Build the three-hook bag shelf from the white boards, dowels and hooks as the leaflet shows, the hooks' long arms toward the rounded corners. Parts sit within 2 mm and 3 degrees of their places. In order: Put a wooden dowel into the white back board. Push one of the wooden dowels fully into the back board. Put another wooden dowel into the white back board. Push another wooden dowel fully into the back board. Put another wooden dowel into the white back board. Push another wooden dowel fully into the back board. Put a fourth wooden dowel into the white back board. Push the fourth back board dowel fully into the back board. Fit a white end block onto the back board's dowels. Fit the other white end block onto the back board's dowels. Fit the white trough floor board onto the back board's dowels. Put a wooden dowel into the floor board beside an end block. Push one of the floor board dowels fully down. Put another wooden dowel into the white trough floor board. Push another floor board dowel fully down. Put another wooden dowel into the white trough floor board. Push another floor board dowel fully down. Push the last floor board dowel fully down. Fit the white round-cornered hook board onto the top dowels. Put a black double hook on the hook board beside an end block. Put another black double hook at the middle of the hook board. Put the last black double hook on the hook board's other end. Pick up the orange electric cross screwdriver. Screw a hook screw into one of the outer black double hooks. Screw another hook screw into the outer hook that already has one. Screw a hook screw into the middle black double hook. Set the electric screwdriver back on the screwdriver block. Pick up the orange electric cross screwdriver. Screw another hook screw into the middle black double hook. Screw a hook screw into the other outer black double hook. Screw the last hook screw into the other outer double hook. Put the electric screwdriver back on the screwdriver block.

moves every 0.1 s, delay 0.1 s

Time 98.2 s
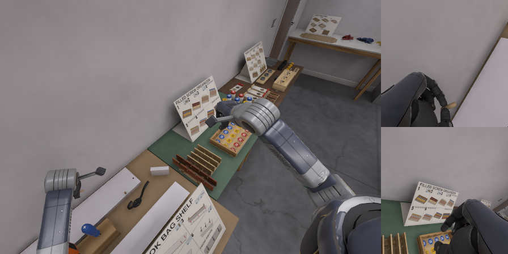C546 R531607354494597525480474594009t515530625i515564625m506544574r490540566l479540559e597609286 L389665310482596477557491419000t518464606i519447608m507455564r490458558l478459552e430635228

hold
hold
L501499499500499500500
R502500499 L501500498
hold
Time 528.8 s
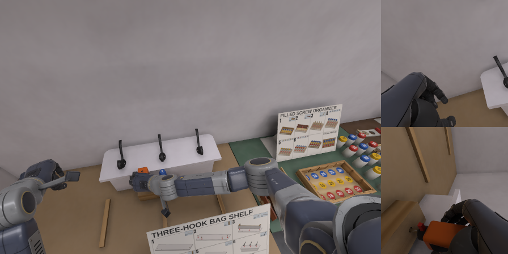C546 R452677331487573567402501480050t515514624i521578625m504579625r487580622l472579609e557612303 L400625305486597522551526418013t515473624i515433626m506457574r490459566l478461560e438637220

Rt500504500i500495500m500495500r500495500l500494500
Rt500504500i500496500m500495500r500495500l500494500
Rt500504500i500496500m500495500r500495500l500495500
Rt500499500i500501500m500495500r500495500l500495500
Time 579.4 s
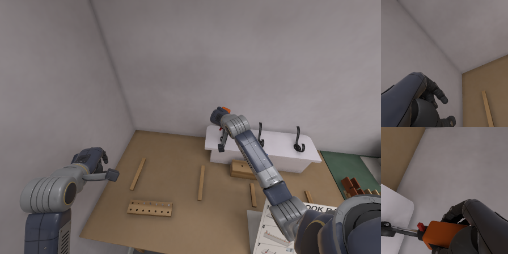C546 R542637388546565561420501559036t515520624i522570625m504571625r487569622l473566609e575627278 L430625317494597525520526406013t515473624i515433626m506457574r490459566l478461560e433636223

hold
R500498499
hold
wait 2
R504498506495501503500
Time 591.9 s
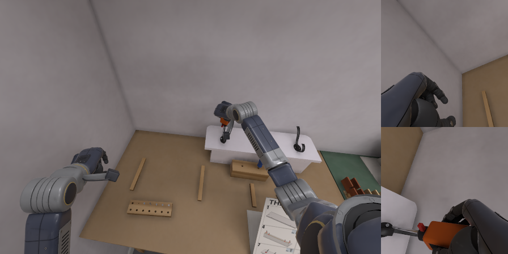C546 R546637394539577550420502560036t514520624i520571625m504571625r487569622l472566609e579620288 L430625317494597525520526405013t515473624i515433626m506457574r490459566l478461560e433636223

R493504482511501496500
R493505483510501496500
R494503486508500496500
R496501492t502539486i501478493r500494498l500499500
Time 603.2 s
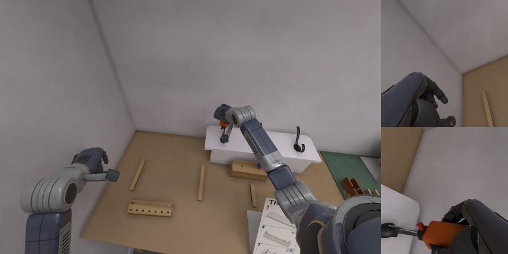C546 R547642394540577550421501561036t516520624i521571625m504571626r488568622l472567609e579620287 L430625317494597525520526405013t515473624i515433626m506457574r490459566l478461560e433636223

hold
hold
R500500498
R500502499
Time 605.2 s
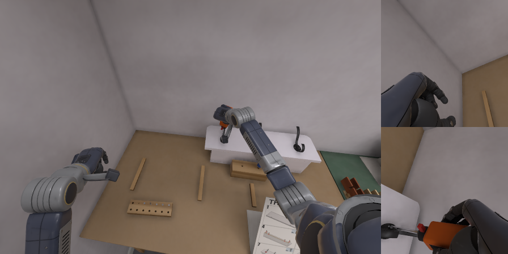C546 R546643395539577551420501560036t513520624i521570625m505571625r488569621l472567609e579621287 L430625317495597525520526406013t515473624i515433626m506457574r490459566l478461560e433636223

hold
R501511498
R501517498
R501518497
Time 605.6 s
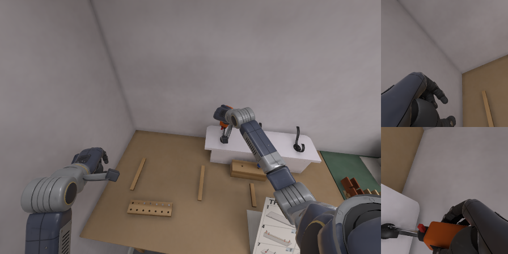C546 R546643395539576552420500560036t513519624i521570625m505571625r487569621l472567609e578621287 L430625317495597525520526406013t515473624i515433626m506457574r490459566l478461560e433636223

R501518497t507541485i500481494m500489496r501496499
R502519498
hold
hold
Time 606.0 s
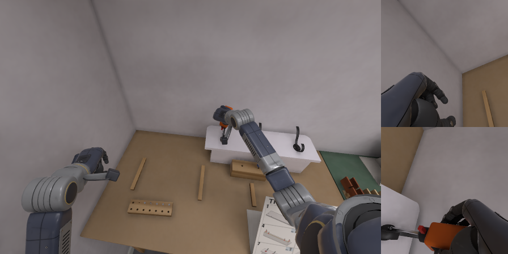C546 R546644396539575553420500560036t510519624i521569624m504571624r487570621l471567609e578622287 L430625318495597525520526406013t515473624i515433626m506457574r490459566l478461560e433636224

R503518498
hold
R503518497
hold
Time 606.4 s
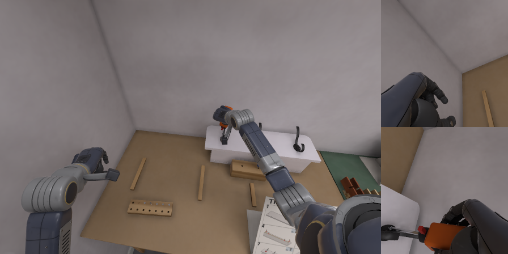C546 R546644396539575553420500560036t510519624i521568624m504571624r487570621l471567609e578622287 L430625317495597525520526406013t515473624i515433626m506457574r490459566l478461560e433636224

hold
R504518498
hold
hold
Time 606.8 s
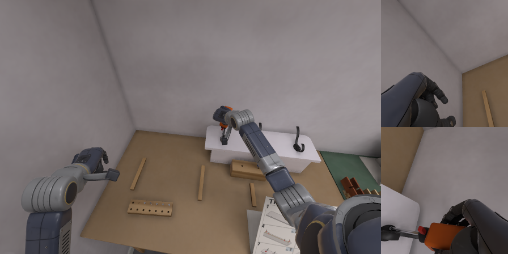C546 R546644396539575553420499560036t509519624i521568624m504571624r487570621l471567609e578622287 L430625317495597525520526406013t515473624i515433626m506457574r490459566l478461560e433636224

hold
R504517497
R504517497
R504517497
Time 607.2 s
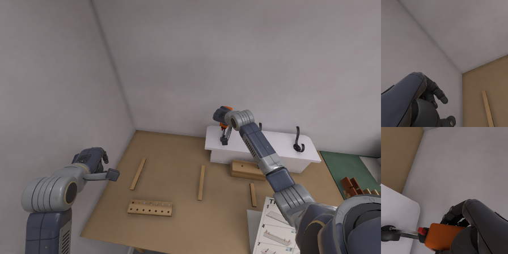C546 R546645396538576553420499559036t508519624i521568624m504571624r487570621l471567609e578622287 L430625317495597525520526406013t515473624i515433626m506457574r490459566l478461560e433636224

R504517497
hold
R504518497
hold
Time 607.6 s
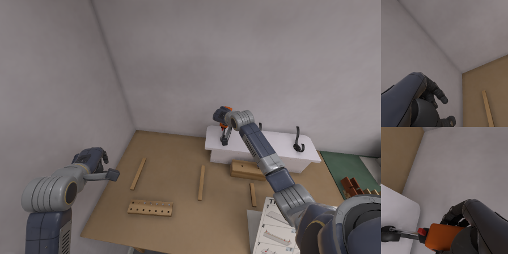C546 R546645396538575553419499559036t507518624i521567624m504570624r487570621l471567609e578622287 L430625317495597525520526406013t515473624i515433626m506457574r490459566l478461560e433636224

R505518497
hold
hold
hold
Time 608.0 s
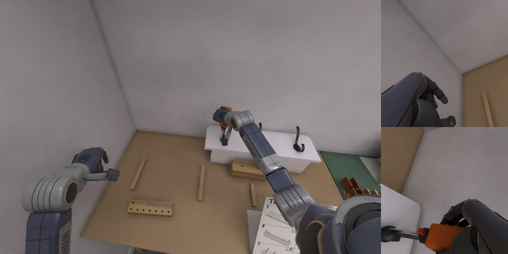C546 R546645396538575553419499559036t507518624i521567624m504570624r487570621l471567609e578622287 L430625317495597525520526406013t515473624i515433626m506457574r490459566l478461560e433636224

R504518497
hold
hold
hold
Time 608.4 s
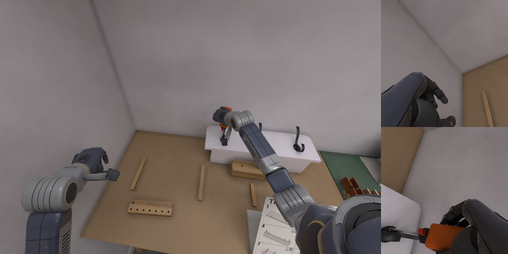C546 R546645396538575553419499559036t507518624i521567624m504570624r487570621l471567609e578622286 L430625317495597525520526406013t515473624i515433626m506457574r490459566l478461560e433636224

hold
hold
hold
R505518497
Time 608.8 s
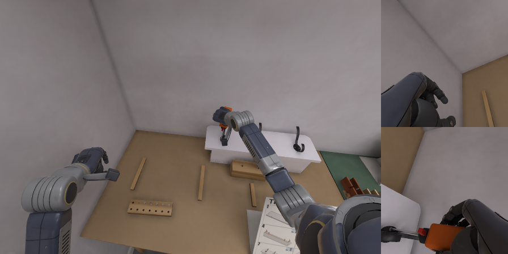C546 R546645396538575553419499559036t507518624i521567624m504570624r487570621l471567609e578622286 L430625317495597525520526406013t515473624i515433626m506457574r490459566l478461560e433636224

hold
hold
hold
hold
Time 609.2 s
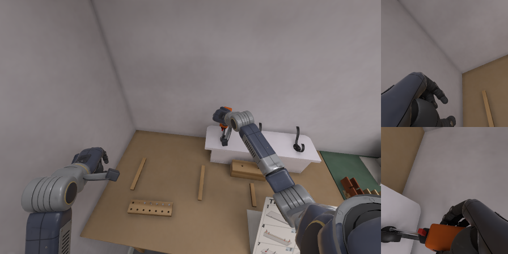C546 R546646396538575554419499559036t507518624i521567623m504571624r487570621l471567609e578622286 L430625317495597525520526406013t515473624i515433626m506457574r490459566l478461560e433636224

hold
hold
hold
hold
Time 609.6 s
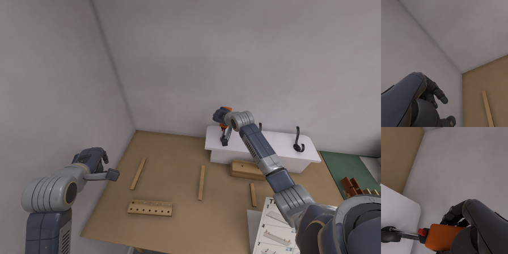C546 R546646396538575554419499559036t506518624i521567623m504571624r487570621l471567609e578622286 L430625317495597525520526406013t515473624i515433626m506457574r490459566l478461560e433636224

hold
hold
hold
hold
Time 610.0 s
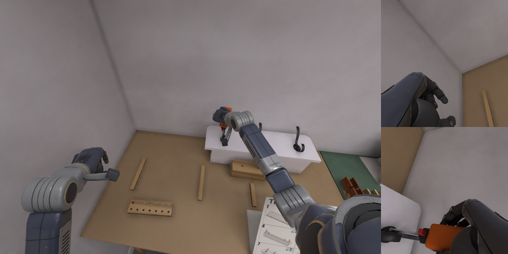C546 R546646396538575554419499559036t506518624i521567623m504571624r487570621l471567609e578622286 L430625317495597525520526406013t515473624i515433626m506457574r490459566l478461560e433636224

R505518498
hold
R505518497
hold
hold
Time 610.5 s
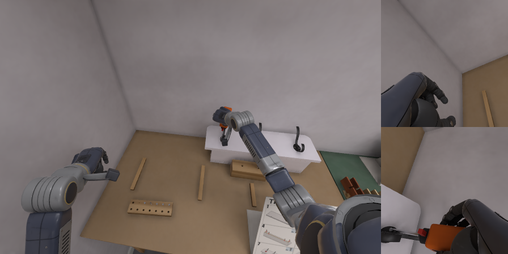C546 R546646396538575554419499559036t506518624i521567623m504571624r487570621l471567609e578622286 L430625317495597525520526406013t515473624i515433626m506457574r490459566l478461560e433636224

R505509497 L490500496500496500500
R505500497 L477500491500492500500
R505491498 L465499485500488500500
R502484498t507541485 L457498481500486500500
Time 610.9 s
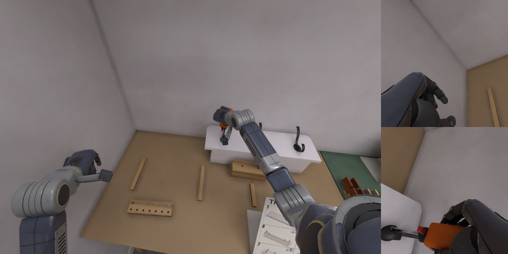C546 R546644395538577551420501560036t511519624i522569624m504571624r487569621l472566609e578622286 L423625314493597525528526407013t515473624i515433626m506457574r490459566l478461560e436636222

R494483492i499479494 L454498478500485500500e505501495
R484486485500499500500t502539486m500488497 L456499478500486500500e501500496
R471492476500498500500 L465499483501489500500e498500498
R462496469500498499500t500539485 L476500489500492501500e497499499
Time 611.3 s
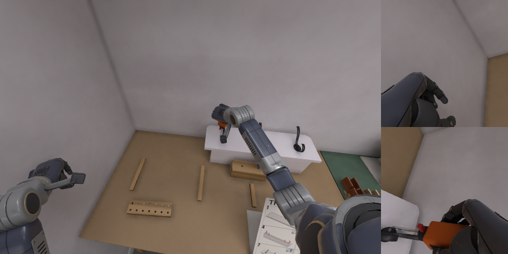C546 R542639390538577550420501560036t513520624i522570625m504571625r487569621l472566609e578621286 L404624305488597523547526416013t515473624i515433626m506457574r490459566l478461560e439637219

R458499466500497499500 L488500494e497499499
R458499467500497500500 Le498499500
R459499466500497500500t500539486l501500500 L501500499500500500500
R459499466500497500500 L501500499
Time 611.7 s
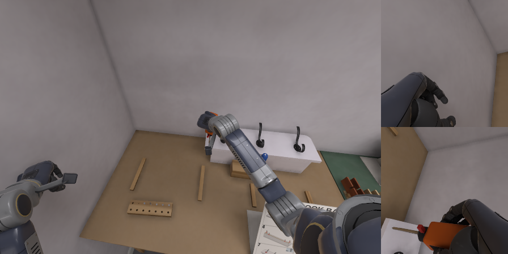C546 R524639376537577552417502556036t512520624i522570625m504571625r487569621l472566609e573626281 L399624304486597522551526418013t515473624i515433626m506457574r490459566l478461560e438637219

R459499465500497500500e489505496
R458499465500497500500
R458499466500497500500t499539486m500488496l501499500
R458499466500496500500
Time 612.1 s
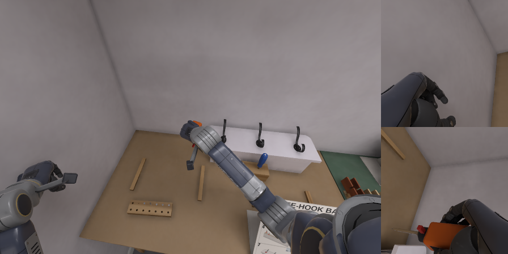C546 R506639362534577554415501552036t511519624i522569625m504571625r487569621l473567609e567629279 L399624304486597522551526418013t515473624i515433626m506457574r490459566l478461560e438637219

R459499466500496500500
R459500466500497500500
R459503466500497500500
R460506466500497500500t500540485
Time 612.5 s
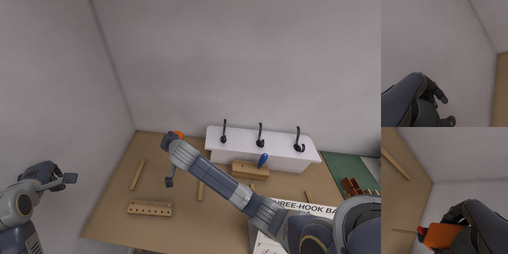C546 R487639347532577556412501548036t510519624i522568625m504571625r487569621l473567609e560630280 L399625304486597522551526418013t515473624i515433626m506457574r490459566l478461560e438637219

R461512467500497500500e483498506
R463519469500497500500e484498504
R465525471500496501500e484500501
R466528471500496501500t507538487m500486495r501497500l499499500
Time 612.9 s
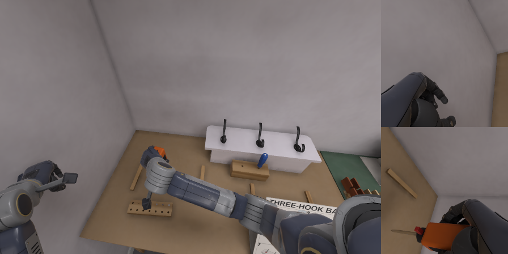C546 R470646334529577557410502544035t503520623i522569625m504571625r487569621l474566609e553629281 L399625304486597522551526418013t515473624i515433626m506457574r490459566l478461560e438637219

R467530471500496500500
R468529472500497500500t509538487r501497500
R470528475500497501500
R473525477500497501500t509539487r500496499l500501500
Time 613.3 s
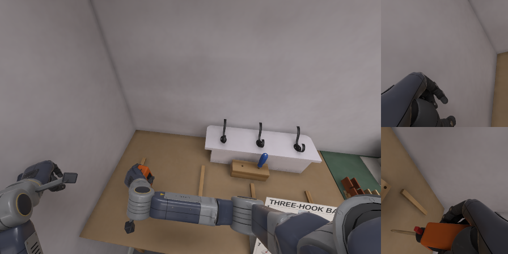C546 R455659322526577558408502539035t504520623i522569625m504571625r488568622l473566609e545629281 L399624304487597522551526418013t515473624i515433626m506457574r490459566l478461560e438637219

R481519482
R488512488499498500500
R495504494t510539487i498479493l499499500
hold
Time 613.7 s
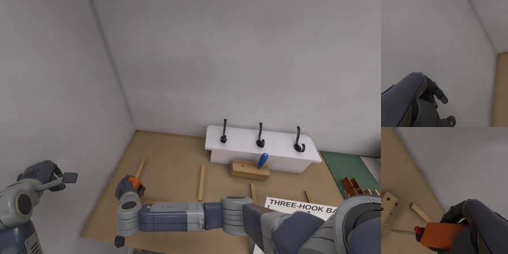C546 R447667315525577559407502536035t504520623i522569625m504571625r488568621l473567609e538628281 L400624304487597522551526418013t515473624i515433626m506457574r490459566l478461560e438637220

R502499499500500501500
hold
Rt510539487l500501500
hold
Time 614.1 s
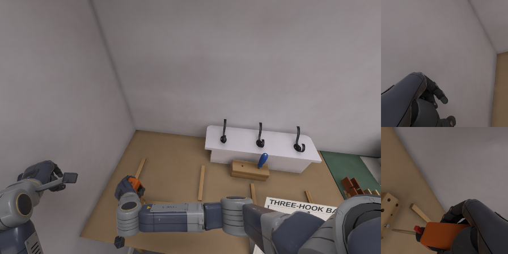C546 R447667315524577559407501536035t505520623i522569625m504571625r488568621l472566609e538628281 L400624304487597522551526418013t515473624i515433626m506457574r490459566l478461560e438637219

hold
hold
R502499500
hold
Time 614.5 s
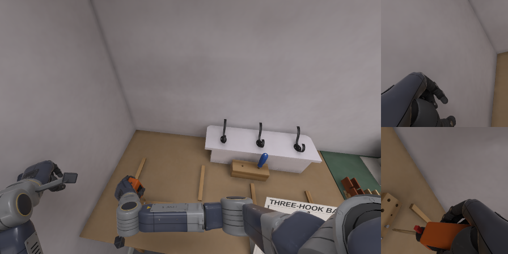C546 R447667315524577559407501536036t506520624i522569625m504571625r488567621l472567609e538628281 L400624304487597522551526418013t515473624i515433626m506457574r490459566l478461560e438637219

hold
hold
R501499499497500502500
R502501499494500503500t511539487i498478492l500499500
R502502499495500503500
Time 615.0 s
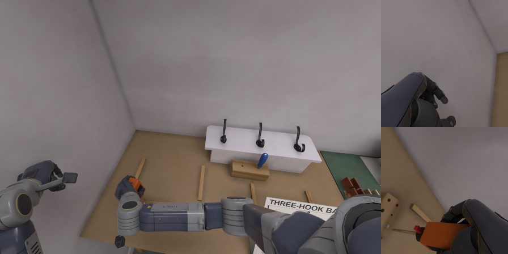C546 R447668315523579557407501536036t506520624i522569625m504571625r488567621l472567609e538628280 L400624304487597522551526418013t515473624i515433626m506457574r490459566l478461560e438637219

R502501499
R501500499
hold
hold
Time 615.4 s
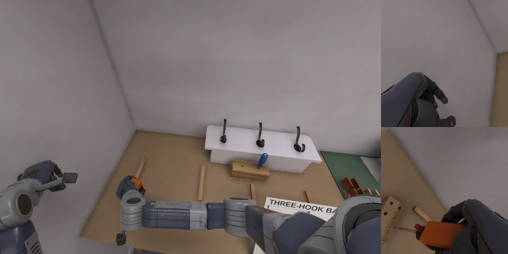C546 R447669315521582554407500536036t508519624i522570625m504571625r488566621l472566609e539628280 L399624304487597522551526418013t515473624i515433626m506457574r490459566l478461560e438637219

hold
hold
Rt507540487r500499500l500501500
R502499498
hold
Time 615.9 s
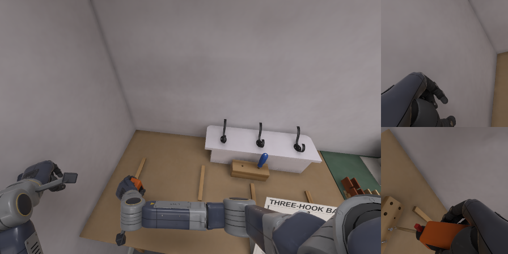C546 R447669315521582554407500536036t508519624i522570625m504571625r488566621l472566609e539628280 L400624304487597522551526418013t515473624i515433626m506457574r490459566l478461560e438637219

hold
R501498499
Rl500499500
R501500499m501486494
R501502499
R501502498
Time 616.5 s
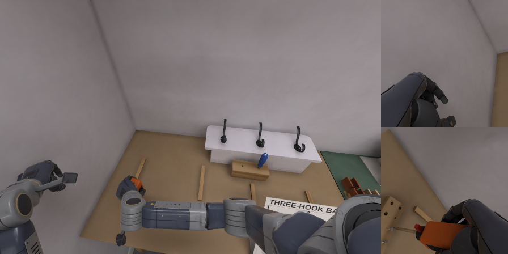C546 R447670315521582554407500536036t508519624i522570625m504571625r487567621l472566609e540628280 L400624304487597522551526418013t515473624i515433626m506457574r490459566l478461560e438637219

R501501498
hold
R502500499
hold
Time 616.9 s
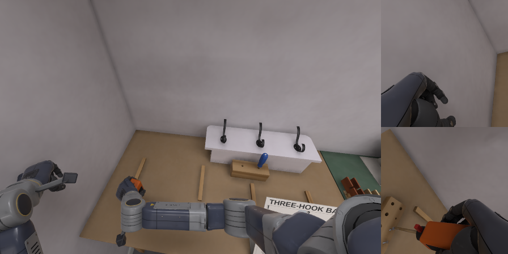C546 R447670315521582554407500536036t508519624i522569625m505571625r487567621l472566609e539628280 L399624304487597522551526418013t515473624i515433626m506457574r490459566l478461560e438637220

hold
R501500499
hold
hold
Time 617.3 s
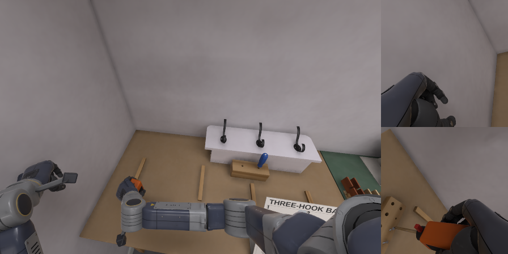C546 R447670315521582554407500536036t508519624i522569625m505571625r487566621l472566609e539629280 L399624304487597522551526418013t515473624i515433626m506457574r490459566l478461560e438637220

hold
R502499499
R502497499
R502494499
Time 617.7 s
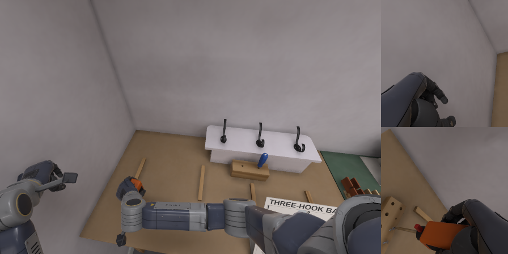C546 R447670315521582554407500536036t508519624i522570625m505571625r487566621l472566609e540629280 L399624304487597522551526418013t515473624i515433626m506457574r490459566l478461560e438637220

R501490499
R501486499
R501486499
R501490500
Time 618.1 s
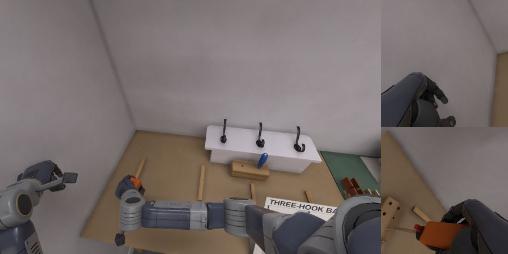C546 R448666315521582554407500536036t508519624i522569625m505571625r487566621l472566609e539628280 L400624304487597522551526418013t515473624i515433626m506457574r490459566l478461560e438637219

hold
Rt507539487i498477492r500499500l500501500
hold
hold
R501500498499495499500e504498504
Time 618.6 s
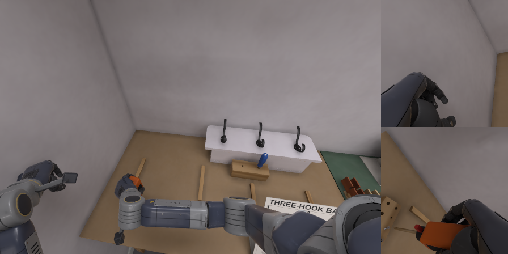C546 R447665315521582554407500536036t507519624i521569625m505571625r487567622l472567609e539628280 L400624304487597522551526418013t515473624i515433626m506457574r490459566l478461560e438637219

R502501498499491498500l500499500
R503501500499490498500
R502501499498491499500
R502500499499494500500
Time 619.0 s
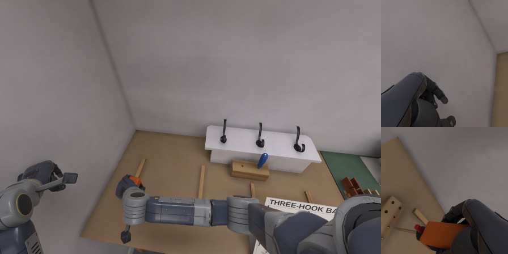C546 R448666315517582555403504525036t507519624i521569625m505571625r487567622l473566609e542628281 L400625304487597522551526418013t515473624i515433626m506457574r490459566l478461560e438637219

R501499498500498500500
hold
R501498499
hold
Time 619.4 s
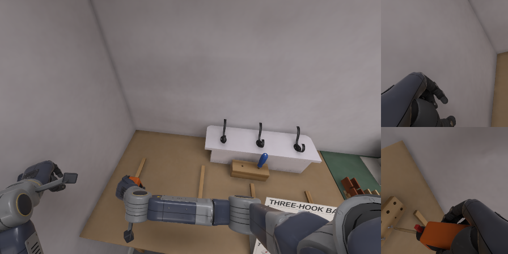C546 R447666315515582555402504521036t507519624i521569625m505571625r487567622l473566609e543628282 L399625304487597522551526418013t515473624i515433626m506457574r490459566l478461560e438637219

hold
R502499499
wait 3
L513499504500503500500
L526499509500508500500
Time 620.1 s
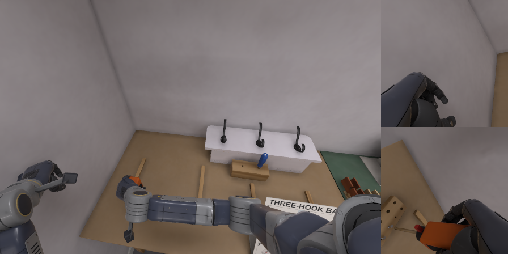C546 R448666315515582555402504521036t507519624i521569625m505571625r487567622l473566609e543628281 L400625304487597522551526418013t515473624i515433626m506457574r490459566l478461560e438637219

Ri499476491 L538499514500511500500
L545499517501513500500
L546500517500514500500
L543500516500515500500e485497505
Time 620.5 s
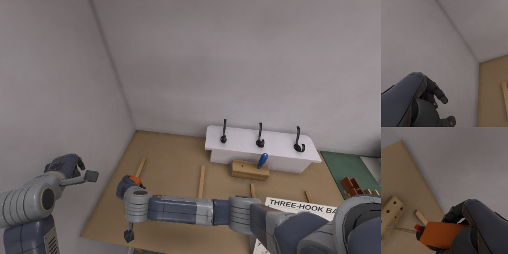C546 R448666315515582555402504521036t507519624i520569625m505571625r487567622l473566609e543628281 L417624311491597524536526410013t515473624i515433626m506457574r490459566l478461560e439637221

L535500513500512500500e484497505
L526500509501508500500e489498505
L515500504501505500500e495499503
Le498499501
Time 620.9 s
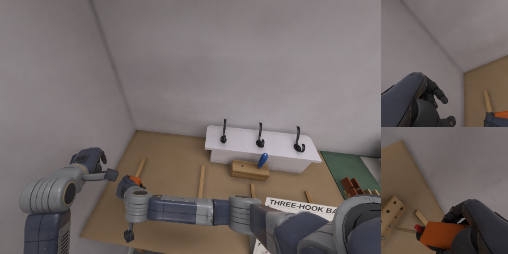C546 R448666315515582555402504521036t507519624i520569625m505571625r487567622l473566609e543628281 L430625317494597526521526406013t515473624i515433626m506457574r490459566l478461560e433636223

hold
hold
hold
B502509500
B505522500
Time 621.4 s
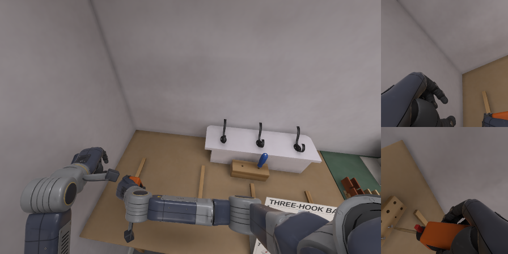C546 R448666315515582555402504521036t507519624i520569625m505571625r487567622l473566609e543628281 L430625317494596526520526406013t515473624i515433626m506457574r490459566l478461560e433636223

B508532501
B508532501
R494500499500500499500 B506524501
hold
